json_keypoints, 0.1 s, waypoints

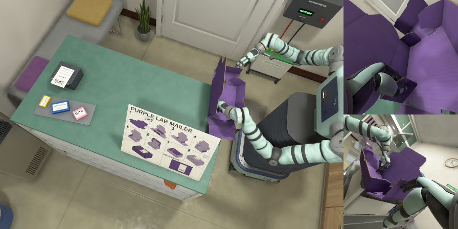R 475 -204 967, 35 36 -86, 60 62 50, 77, tips 12 -5 105, 17 86 105, 4 83 105. L 562 83 921, 18 -1 -98, -69 71 -13, 0, tips 13 -36 103, 18 -44 106, 4 -45 104. Base. Camera 771 665 2101, 2 -38 -92, -97 -23 8
{"right": {"points": [432.5, -247.3, 1070.9, 445.3, -234.2, 942.8, 504.0, -174.1, 991.6], "thumb": [12.4, -5.2, 104.8], "index": [17.1, 85.6, 105.0], "middle": [3.6, 83.4, 105.4]}, "left": {"points": [540.2, 83.4, 1038.8, 554.9, 89.9, 919.4, 568.6, 75.6, 922.0], "thumb": [12.5, -35.7, 102.9], "index": [18.3, -44.4, 105.5], "middle": [4.0, -44.7, 104.4]}, "base": [0.0, 0.0, 0.000]}

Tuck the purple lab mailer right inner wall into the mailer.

{"right": {"points": [434.2, -234.1, 1078.5, 444.2, -224.3, 949.1, 507.4, -163.1, 997.6], "thumb": [12.4, -6.9, 104.8], "index": [17.4, 88.4, 104.4], "middle": [3.6, 84.3, 105.4]}, "left": {"points": [541.4, 83.3, 1029.2, 555.0, 90.0, 909.7, 568.7, 75.6, 912.2], "thumb": [17.8, -65.3, 85.1], "index": [15.1, -21.5, 92.2], "middle": [4.0, -34.4, 99.5]}, "base": [-0.3, 0.3, 0.000]}
